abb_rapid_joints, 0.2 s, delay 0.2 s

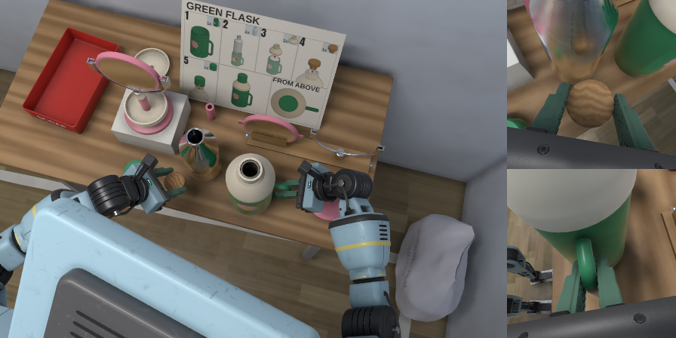R joints 50 22 -36 67 -98 79 -77, 515 -116 853, -6 72 -69, 100 8 0, 14. L joints 35 40 -44 115 -141 62 10, 460 146 889, 49 -41 -77, -65 -76 -1, 50. Torso joints 502. Base. Camera 205 -124 2024, 28 7 -96, 25 -97 0
T_ROB_R: MoveAbsJ [49.8,21.8,-36.0,67.0,-97.8,79.1,-77.4], vmax, fine, tool0;
T_ROB_R: g_MoveTo 13.7;
T_ROB_L: MoveAbsJ [35.3,40.4,-43.7,115.3,-140.8,62.2,10.3], vmax, fine, tool0;
T_ROB_L: g_MoveTo 49.5;
Set_torso [502.3];
Set_base [0.0,0.0,0.0];

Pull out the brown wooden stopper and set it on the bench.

T_ROB_R: MoveAbsJ [49.8,21.8,-36.0,66.9,-97.7,79.1,-77.4], vmax, fine, tool0;
T_ROB_R: g_MoveTo 0.5;
T_ROB_L: MoveAbsJ [30.8,39.3,-45.5,102.9,-141.3,49.0,2.8], vmax, fine, tool0;
T_ROB_L: g_MoveTo 39.5;
Set_base [0.0,0.1,0.0];
